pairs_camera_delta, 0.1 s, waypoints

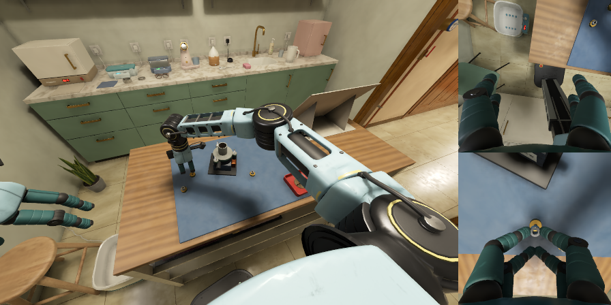R -177 70 651, -1 69 73, 36 68 -64, 11, tips 19 -13 130, 19 15 130, -19 6 130, -19 -6 131. L -329 139 266, 0 69 73, 88 -34 33, 112, tips 19 66 131, 19 -66 131, -19 -66 131, -19 66 131. Base. Head -28 47. Camera 585, 0 -69 -73

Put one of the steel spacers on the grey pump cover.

R: position x=+10 y=-29 z=-13 rotation rx=-0.1 ry=+4.5 rz=+4.6 grip=-11 thumb thumb_x=+0 thumb_y=+4 thumb_z=-1 index index_x=+0 index_y=-5 index_z=-2 middle middle_x=+0 middle_y=-7 middle_z=-3 ring ring_x=+0 ring_y=+6 ring_z=-3 | L: position x=+1 y=-1 z=+1 rotation rx=+0.0 ry=-0.1 rz=+0.1 | base forward=+0 left=+0 turn_left=+0.0 | head pan=+0.2 tilt=+0.0
